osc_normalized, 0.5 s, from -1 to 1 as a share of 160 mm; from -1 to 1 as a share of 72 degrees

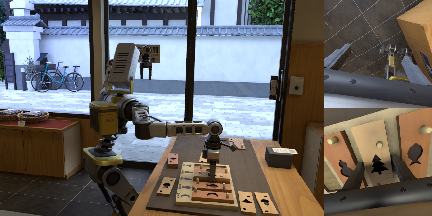R 143 -679 901, 1 0 -100, -67 -74 0, 61. L 432 377 1220, 0 0 -100, 0 -100 0, 110. Base. Camera -669 -1504 1403, 55 82 -19, 83 -55 2

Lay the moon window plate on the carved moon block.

[0.140, 0.188, 0.199, -0.010, -0.017, 0.152, -0.11, 0.000, 0.000, 0.000, 0.000, 0.000, 0.000, -1.00, 0.000, 0.000, 0.000]
